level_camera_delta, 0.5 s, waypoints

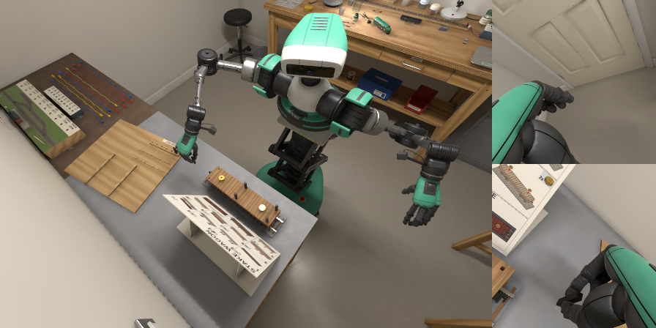R -287 846 586, 0 100 0, -59 0 -81, 0, tips 15 36 124, 17 54 126, 7 45 63, -10 42 56, -22 42 51. L 525 797 321, 0 100 0, 26 0 97, 96, tips 15 12 123, 21 -106 124, 4 -106 125, -13 -107 122, -28 -104 102. Base. Camera 1826, -5 84 55, 100 5 0

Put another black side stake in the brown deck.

R570510438499506500500t501510497i502489496m500500501r500500500l501500500 L500500500 B500500500
